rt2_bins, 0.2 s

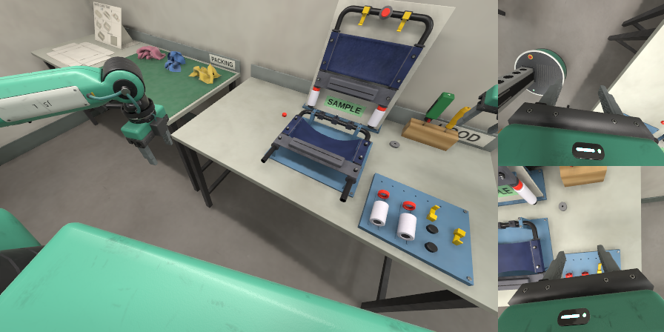R 726 -510 1096, 33 -9 -94, -25 -97 0, 64. L 430 368 1050, 0 0 -100, 100 -1 0, 72. Base. Head 15 51. Camera 128 20 1449, 61 16 -78, 26 -97 0

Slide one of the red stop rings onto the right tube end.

0 128 128 128 128 128 128 107 128 128 128 128 128 128 88 102 156 122 128 128
